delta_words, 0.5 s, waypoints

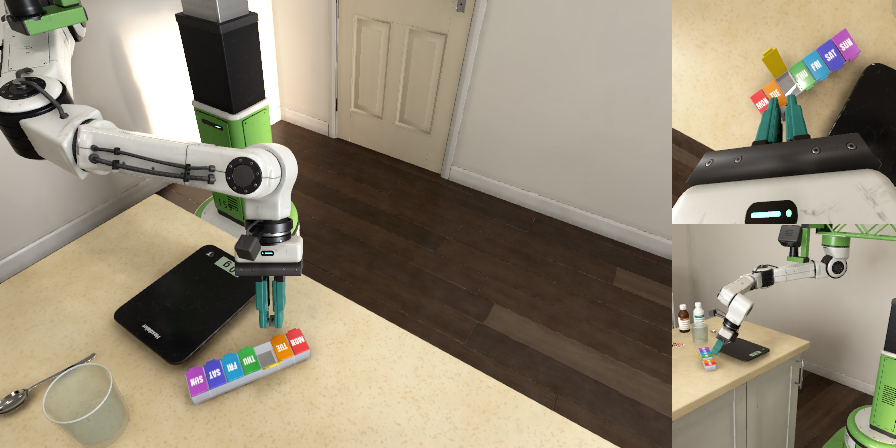R -93 539 406, 0 87 -50, -100 0 -1, 12. Camera 606, 1 65 76, 100 -1 0

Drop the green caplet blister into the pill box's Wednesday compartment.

R left 8 up 10 near 34 ccw 21 close 2
